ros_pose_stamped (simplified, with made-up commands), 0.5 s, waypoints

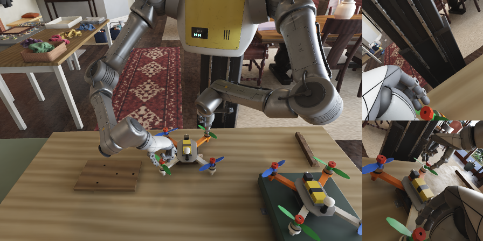R 459 -85 904, 0 0 -100, -81 58 0, 31, tips 15 28 134, 26 75 135, 6 75 135, -11 44 71. L 206 22 906, 0 1 -100, 93 38 0, 31, tips 15 -27 134, 26 -74 135, 6 -75 135, -11 -43 71. Base. Camera 976 221 1532, -74 -31 -59, -37 93 -3
right_pose: {position: {x: 0.4592, y: -0.0853, z: 0.9042}, orientation: {x: -0.458, y: 0.889, z: 0.001, w: 0.003}}
right_gripper: {position: 0.0306}
right_thumb: {thumb_x: 0.0148, thumb_y: 0.0277, thumb_z: 0.1338}
right_index: {index_x: 0.0261, index_y: 0.0745, index_z: 0.1354}
right_middle: {middle_x: 0.0064, middle_y: 0.0746, middle_z: 0.1347}
right_ring: {ring_x: -0.0111, ring_y: 0.0436, ring_z: 0.0713}
left_pose: {position: {x: 0.2056, y: 0.0220, z: 0.9059}, orientation: {x: -0.559, y: -0.829, z: -0.003, w: 0.003}}
left_gripper: {position: 0.0309}
left_thumb: {thumb_x: 0.0148, thumb_y: -0.0273, thumb_z: 0.1338}
left_index: {index_x: 0.0259, index_y: -0.0741, index_z: 0.1352}
left_middle: {middle_x: 0.0063, middle_y: -0.0747, middle_z: 0.1354}
left_ring: {ring_x: -0.0106, ring_y: -0.0434, ring_z: 0.0711}
base: {forward: 0.0000, left: 0.0000, turn_left: 0.000}

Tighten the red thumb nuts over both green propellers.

right_pose: {position: {x: 0.4591, y: -0.0823, z: 0.9052}, orientation: {x: -0.850, y: 0.527, z: 0.002, w: 0.000}}
right_gripper: {position: 0.0311}
right_thumb: {thumb_x: 0.0148, thumb_y: 0.0276, thumb_z: 0.1339}
right_middle: {middle_x: 0.0064, middle_y: 0.0752, middle_z: 0.1348}
right_ring: {ring_x: -0.0111, ring_y: 0.0436, ring_z: 0.0708}
left_pose: {position: {x: 0.2029, y: 0.0248, z: 0.9064}, orientation: {x: -0.193, y: -0.981, z: 0.000, w: 0.002}}
left_gripper: {position: 0.0313}
left_thumb: {thumb_x: 0.0144, thumb_y: -0.0275, thumb_z: 0.1338}
left_index: {index_x: 0.0259, index_y: -0.0747, index_z: 0.1350}
left_middle: {middle_x: 0.0063, middle_y: -0.0753, middle_z: 0.1354}
left_ring: {ring_x: -0.0106, ring_y: -0.0436, ring_z: 0.0708}
base: {forward: 0.0001, left: 0.0000, turn_left: 0.000}
